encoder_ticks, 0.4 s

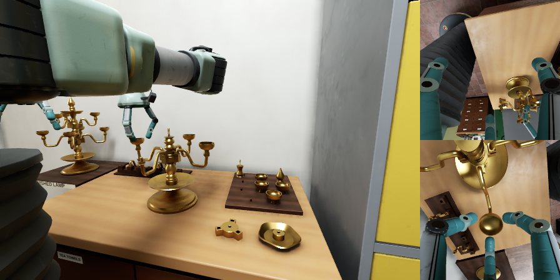R joints 92 34 -77 98 -136 134 80, 506 -176 1103, -2 -3 -100, -41 91 -2, 48, tips 0 -32 146, 28 16 146, -28 16 146. L joints 89 30 -64 106 -116 125 40, 430 74 1153, -14 -28 -95, 99 4 -15, 142, tips 0 82 147, 71 -41 147, -71 -41 147. Torso joints 431. Base. Camera -133 -394 1198, 98 -2 -18, -3 -100 -2
3095,2437,1174,3157,498,3573,2961,48,0,-32,146,28,16,146,-28,16,146,3057,2393,1320,3256,725,3468,2507,142,0,82,147,71,-41,147,-71,-41,147,431,0,0,2048

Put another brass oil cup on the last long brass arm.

3181,2559,1147,3189,541,3614,2859,54,0,-35,146,31,18,146,-30,17,147,3057,2392,1320,3256,725,3468,2508,142,0,82,147,71,-41,147,-71,-41,147,431,0,0,2048
